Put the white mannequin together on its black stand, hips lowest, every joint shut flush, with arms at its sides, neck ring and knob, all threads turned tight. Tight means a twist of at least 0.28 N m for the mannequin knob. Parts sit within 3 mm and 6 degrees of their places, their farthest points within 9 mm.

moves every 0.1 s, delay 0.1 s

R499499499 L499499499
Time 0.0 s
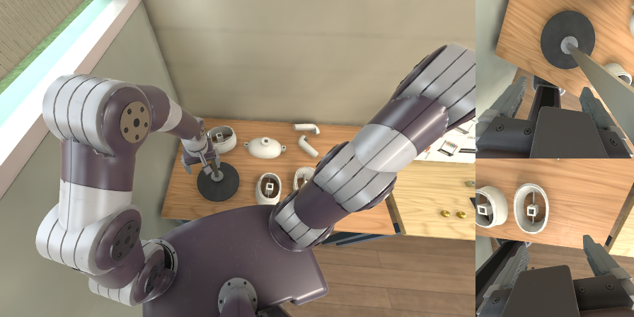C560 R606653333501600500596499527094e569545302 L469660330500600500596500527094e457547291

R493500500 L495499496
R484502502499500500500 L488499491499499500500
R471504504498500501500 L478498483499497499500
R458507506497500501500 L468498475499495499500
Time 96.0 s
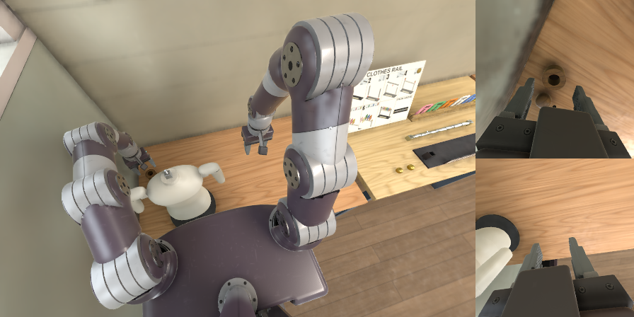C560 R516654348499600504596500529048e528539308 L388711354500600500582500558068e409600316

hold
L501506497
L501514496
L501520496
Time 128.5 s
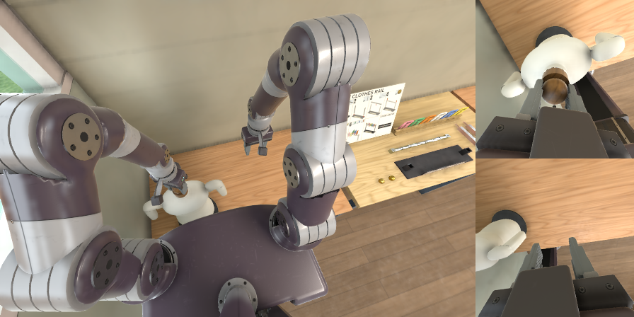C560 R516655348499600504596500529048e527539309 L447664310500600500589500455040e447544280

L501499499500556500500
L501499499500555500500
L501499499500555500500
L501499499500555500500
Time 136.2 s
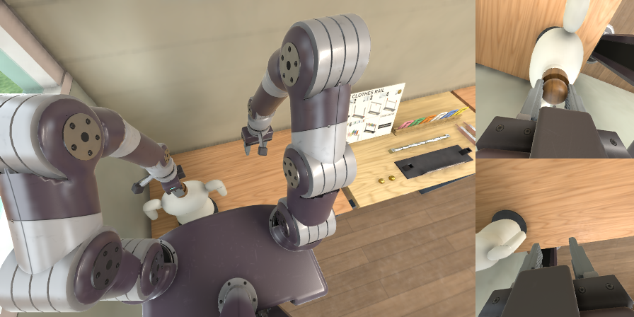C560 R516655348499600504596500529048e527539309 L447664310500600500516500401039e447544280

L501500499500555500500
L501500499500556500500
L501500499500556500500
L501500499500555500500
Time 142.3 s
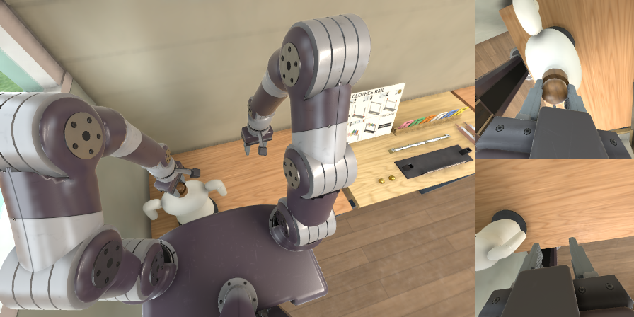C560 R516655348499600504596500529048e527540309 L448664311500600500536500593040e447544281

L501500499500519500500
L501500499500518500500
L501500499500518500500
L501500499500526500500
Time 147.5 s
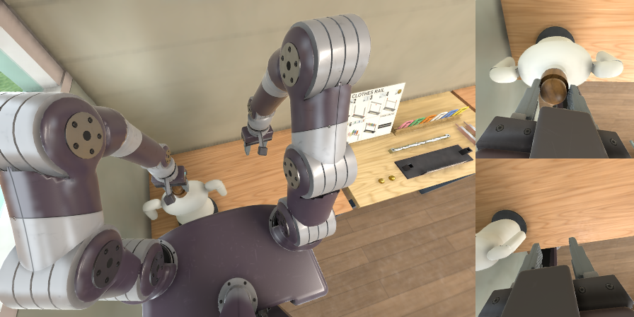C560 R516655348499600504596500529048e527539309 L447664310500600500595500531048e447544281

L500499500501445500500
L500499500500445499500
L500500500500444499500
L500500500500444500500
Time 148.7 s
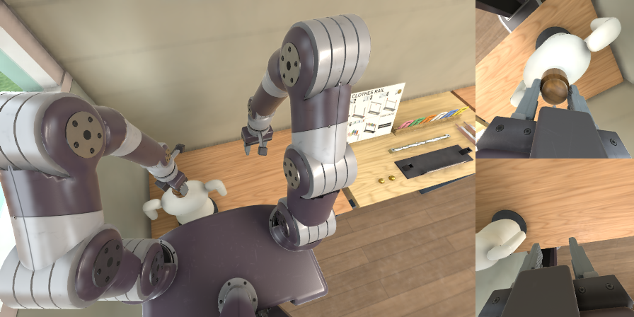C560 R516655348499600504596500529048e527539309 L447664311500600500404500527048e447544281

hold
hold
L500500499501501500488
hold
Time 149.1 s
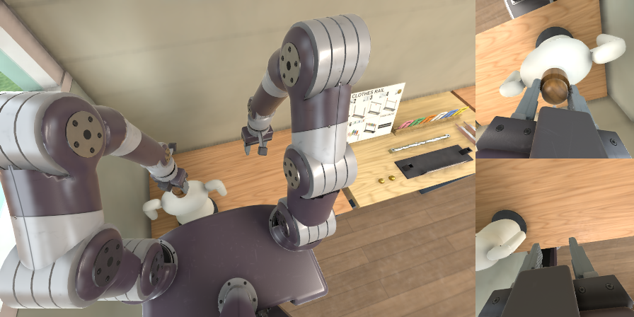C560 R516655348499600504596500529048e527539309 L447664311500600500403500523046e447544281

L500500499500500500500
hold
L501500498500513500500
L501500498500535500495
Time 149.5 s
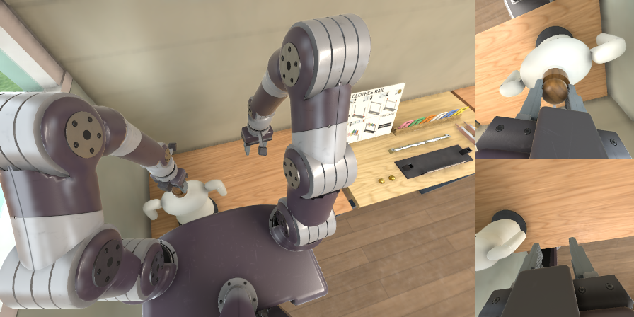C560 R516655348499600504596500529048e527540309 L447664311500600500405500530040e447544281

L501500498500550500500
L501500498500555501500
L501500498500555501500
L501500498500556500500
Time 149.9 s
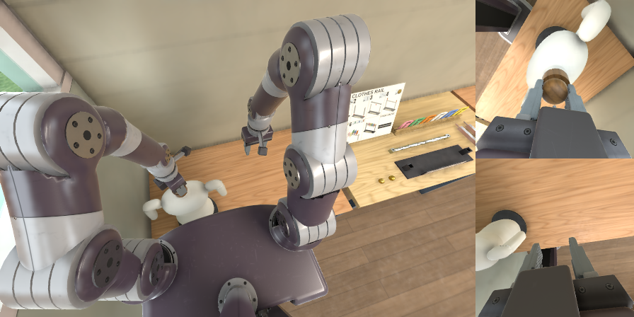C560 R516655348499600504596500529048e527539309 L447664311500600500454500589040e447544281

L501500498500556500500
L501500498500556500500
L501500499500555500500
L501500499500555500500
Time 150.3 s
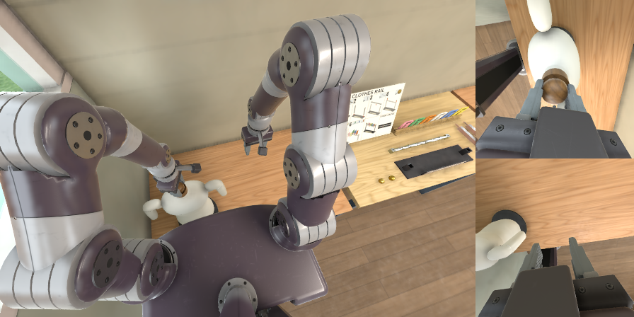C560 R516655348499600504596500529048e527539309 L448664311500600500526500597040e447544281

L501500499500556500500
L500500499500556500500
L500500499500555500500
L501500499500555500500
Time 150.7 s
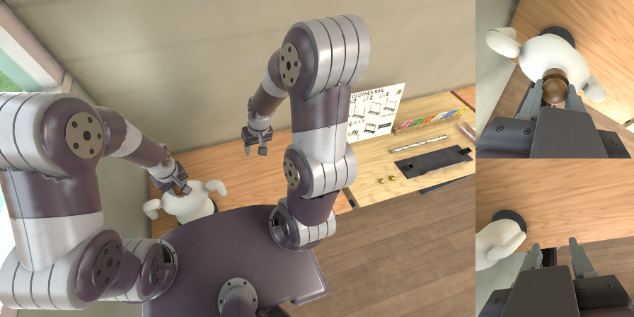C560 R516655348499600504596500529048e527540309 L447664310500600500593500536040e447544281

L501500499500547500500
L501500499500533500500
L501499499500484500500
hold
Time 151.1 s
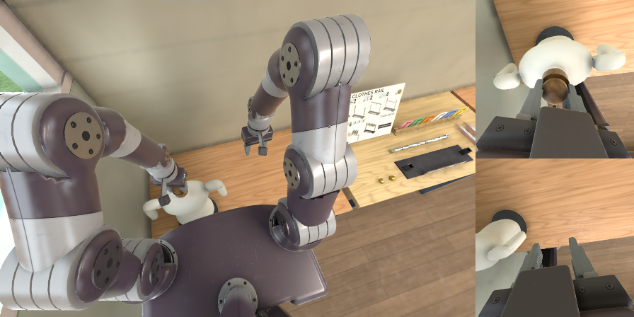C560 R516655348499600504596500529048e527539309 L447664310500600500600500494040e447544281

hold
hold
hold
L501499500500504500490
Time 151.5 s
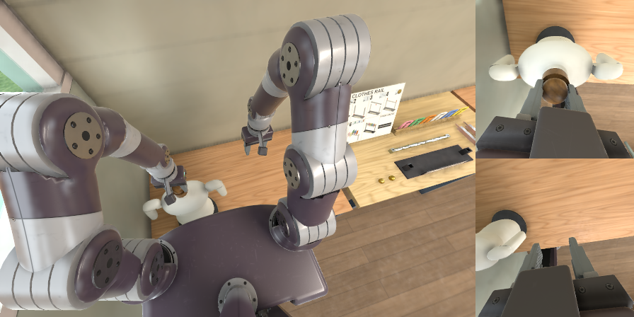C560 R516655348499600504596500529048e527539309 L447664310500600500599500514039e447544281

L501499500500509500500
L501499500501512500500
L501499500501511500500
L501499500500507500500
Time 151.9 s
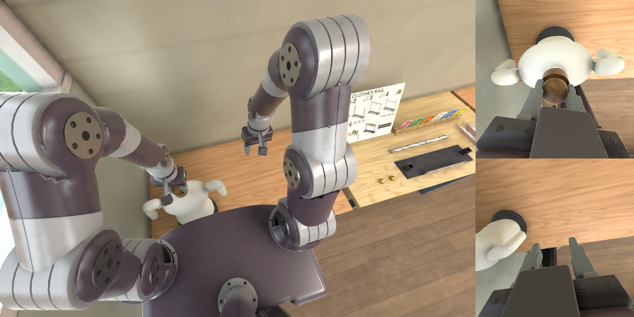C560 R516655348499600504596500529048e527539309 L447664310500600500600500500039e447544281

hold
hold
L501499500500505500500
L501499500500508500500
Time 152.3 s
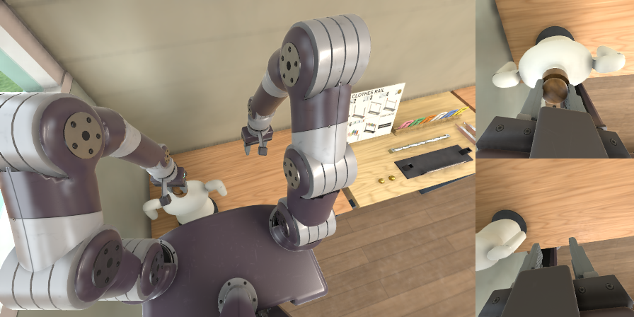C560 R516655348499600504596500529048e527539309 L447664310500600500600500496039e447544281

L501499500500509500500
L501499500500509500500
hold
L501499500500503500500
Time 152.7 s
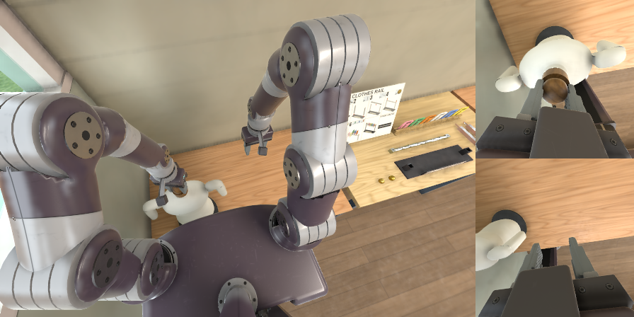C560 R516655348499600504596500529048e527539309 L447664310500600499599499487039e447544281

hold
hold
L501499499500500500500
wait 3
L501499499500500500519
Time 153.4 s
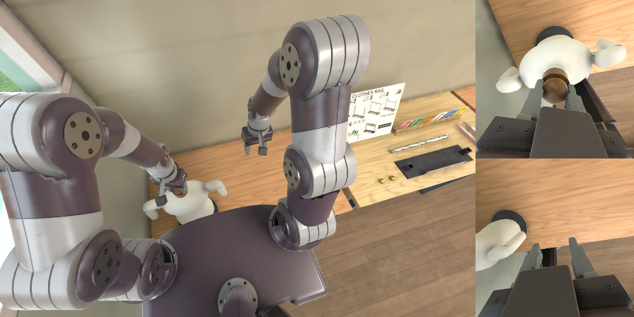C560 R516655348499600504596500529048e527539309 L447664310501600499599499487039e447544281

hold
L501499499501501500500
hold
L500500499
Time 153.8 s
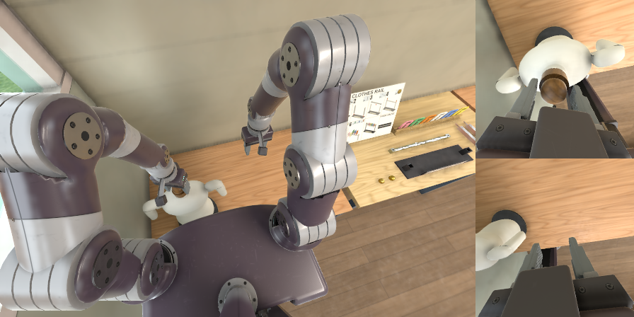C560 R516655348499600504596500529048e527539309 L447664310501600500599499486058e447544281

hold
L500498499
L500493499
L500486499
L500476499
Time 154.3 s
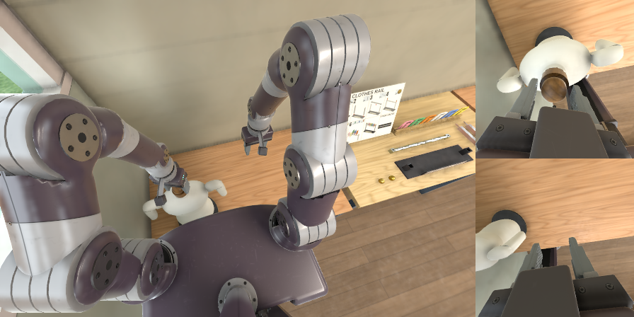C560 R516655348499600504596500529048e527539309 L447660310501600500599499486058e447542278

L500469501
L500465507
L500464515
L500466524
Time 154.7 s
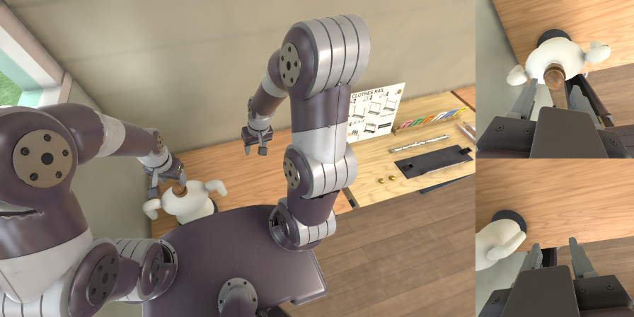C560 R516655348499600504596500529048e527540309 L447647314501600501599499486058e447537269

L500471527
L500478523
L500486515
L500493506
